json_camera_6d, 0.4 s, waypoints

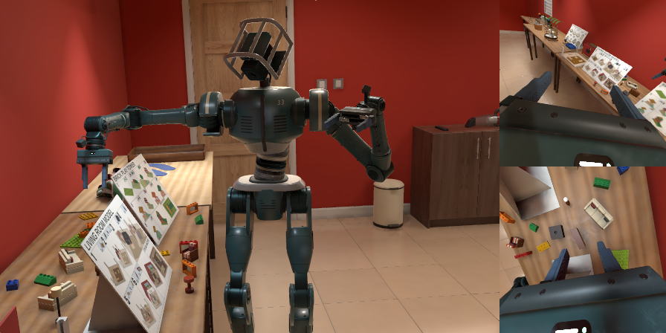R -529 64 1712, 2 99 -11, -100 3 2, 53. L 298 -128 1606, -64 40 -66, -75 -15 64, 110. Base. Camera 672, -4 -97 -22
{"right": {"position": [-0.529, 0.064, 1.712], "rotation": [-0.027, -0.114, -0.993, -0.999, 0.026, 0.024], "gripper": 0.053}, "left": {"position": [0.298, -0.128, 1.606], "rotation": [-0.162, -0.904, -0.396, -0.752, -0.147, 0.642], "gripper": 0.110}, "base": [0.000, 0.000, 0.000]}

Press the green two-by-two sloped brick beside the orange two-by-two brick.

{"right": {"position": [-0.428, 0.110, 1.657], "rotation": [-0.185, -0.067, -0.981, -0.983, -0.010, 0.186], "gripper": 0.053}, "left": {"position": [0.298, -0.128, 1.606], "rotation": [-0.162, -0.904, -0.396, -0.752, -0.147, 0.642], "gripper": 0.110}, "base": [0.000, 0.000, 0.000]}
